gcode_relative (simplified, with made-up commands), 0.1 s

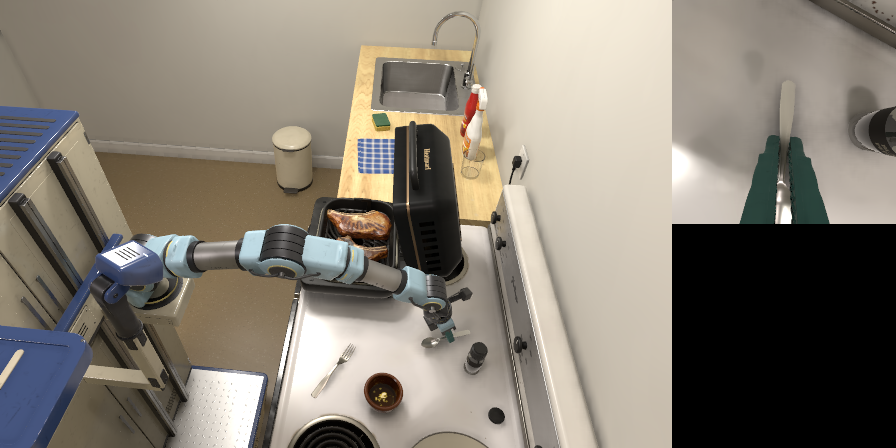R 175 -927 32, 12 -35 -93, -91 -41 3, 9. Camera -516 -683 1144, 70 7 -71, 11 -99 0

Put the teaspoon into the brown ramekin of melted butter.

G91 G1 X-11.9 Y11.2 Z7.3 A-3.0 B0.1 C-2.4 S7.3
